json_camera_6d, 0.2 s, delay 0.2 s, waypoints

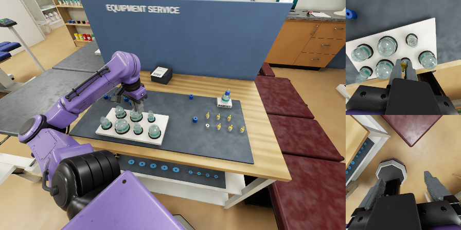R 457 248 258, 0 67 74, 71 52 -48, 94. L -150 -25 611, 2 66 75, 81 43 -40, 12. Base. Head 41 48. Camera 570, 0 -67 -74
{"right": {"position": [0.457, 0.248, 0.258], "rotation": [0.709, -0.521, 0.476, 0.705, 0.523, -0.479], "gripper": 0.094}, "left": {"position": [-0.150, -0.025, 0.611], "rotation": [0.587, -0.612, 0.530, 0.809, 0.428, -0.402], "gripper": 0.012}, "base": [0.000, 0.000, 0.000], "head": [0.712, 0.833]}

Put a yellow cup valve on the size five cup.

{"right": {"position": [0.457, 0.249, 0.257], "rotation": [0.709, -0.521, 0.475, 0.705, 0.522, -0.479], "gripper": 0.094}, "left": {"position": [-0.266, -0.026, 0.600], "rotation": [0.600, -0.593, 0.537, 0.800, 0.446, -0.401], "gripper": 0.009}, "base": [0.000, 0.000, 0.000], "head": [0.705, 0.833]}
